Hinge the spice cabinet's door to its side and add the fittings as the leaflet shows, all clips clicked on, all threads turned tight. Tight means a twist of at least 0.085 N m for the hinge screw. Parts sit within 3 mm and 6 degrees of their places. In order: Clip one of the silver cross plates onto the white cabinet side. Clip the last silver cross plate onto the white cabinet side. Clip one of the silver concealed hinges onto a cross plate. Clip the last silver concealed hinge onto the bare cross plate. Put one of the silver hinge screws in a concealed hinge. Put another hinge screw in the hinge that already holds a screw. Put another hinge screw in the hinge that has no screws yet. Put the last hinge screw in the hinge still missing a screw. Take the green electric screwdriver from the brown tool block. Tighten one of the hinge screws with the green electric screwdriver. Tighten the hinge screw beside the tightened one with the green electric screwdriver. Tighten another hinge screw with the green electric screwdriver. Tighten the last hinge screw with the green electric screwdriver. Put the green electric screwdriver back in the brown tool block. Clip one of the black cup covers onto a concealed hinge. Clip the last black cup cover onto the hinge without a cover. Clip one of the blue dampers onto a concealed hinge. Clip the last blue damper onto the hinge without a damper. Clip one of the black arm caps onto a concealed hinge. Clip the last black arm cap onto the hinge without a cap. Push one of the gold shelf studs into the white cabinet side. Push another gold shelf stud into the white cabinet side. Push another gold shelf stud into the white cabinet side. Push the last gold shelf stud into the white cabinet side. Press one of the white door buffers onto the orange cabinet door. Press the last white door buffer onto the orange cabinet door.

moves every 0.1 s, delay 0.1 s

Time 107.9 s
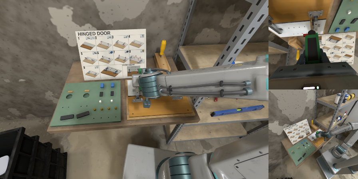C550 R508604356493564577400501491042e574523266

hold
R500507502
hold
hold
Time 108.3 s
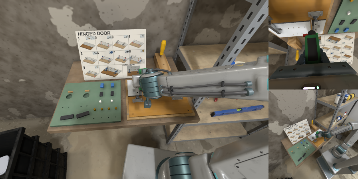C550 R508604356492564576401500489042e575523266

hold
hold
hold
R501503501
R501501501
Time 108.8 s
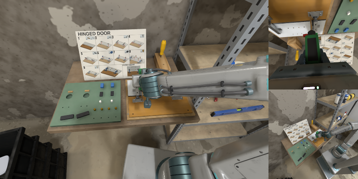C550 R508604356492564576401500489042e574523266

R501500501500498501500
R500499501501495500500
R500499501501495500500
hold
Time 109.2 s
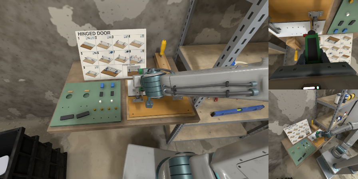C550 R508604356489564576401500485042e577524266

hold
R500493500
R500486499
R499474499500500500500
